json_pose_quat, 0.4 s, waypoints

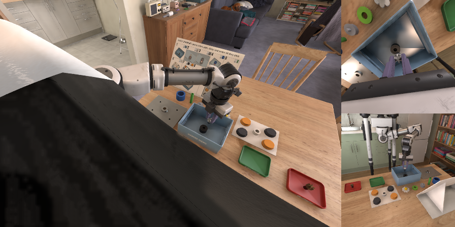R 617 121 122, 0 0 -100, -30 -95 0, 19. Base. Camera 229 48 588, 49 39 -78, 62 -78 0
{"arm": {"position": [0.617, 0.121, 0.122], "rotation": [0.001, 0.988, -0.154, 0.001], "gripper": 0.019}, "base": [0.000, 0.000, 0.000]}

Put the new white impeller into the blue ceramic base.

{"arm": {"position": [0.617, 0.135, 0.073], "rotation": [-0.002, 0.988, -0.154, 0.000], "gripper": 0.000}}
